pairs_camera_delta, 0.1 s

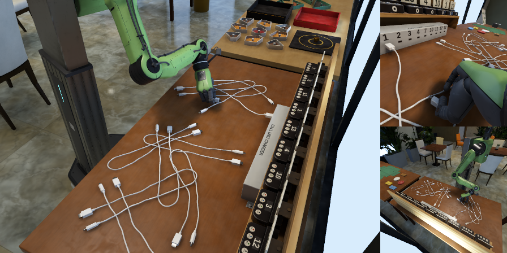R 99 -105 1231, 36 74 56, -13 64 -76, 6, tips 18 32 105, 18 63 108, 6 43 74, -10 40 66. Base. Camera 1536, 1 -76 -65

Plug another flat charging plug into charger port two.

position x=+0 y=+1 z=+0 rotation rx=-0.1 ry=-0.1 rz=+0.0 grip=+2 thumb thumb_x=-1 thumb_y=-2 thumb_z=+1 middle middle_x=+0 middle_y=+0 middle_z=+0 ring ring_x=+0 ring_y=+0 ring_z=+0 | base forward=+0 left=+0 turn_left=+0.0
